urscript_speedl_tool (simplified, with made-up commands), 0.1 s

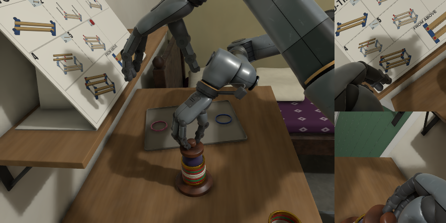R 20 452 563, -2 100 -1, -92 -2 -39, 15, tips 17 32 122, 25 64 124, 6 64 124, -14 60 121. L -28 185 460, 0 100 0, 99 0 -17, 96, tips 17 13 122, 29 -106 123, 6 -107 125, -18 -107 121. Camera 617, -6 53 85, 99 11 0

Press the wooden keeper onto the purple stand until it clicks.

right: speedl(in_tool([0.001, -0.001, 0.034, 0.00, 0.00, 0.00]), a=5)
right: rq_move(253)
right: set_thumb([0.000, 0.000, 0.000])
right: set_index([0.000, 0.000, 0.000])
right: set_middle([0.000, 0.000, 0.000])
right: set_ring([0.000, 0.000, 0.000])
left: speedl(in_tool([0.000, 0.000, 0.000, 0.00, 0.00, 0.00]), a=5)
left: rq_move(0)
left: set_thumb([0.000, 0.000, 0.000])
left: set_index([0.000, 0.000, 0.000])
left: set_middle([0.000, 0.000, 0.000])
left: set_ring([0.000, 0.000, 0.000])
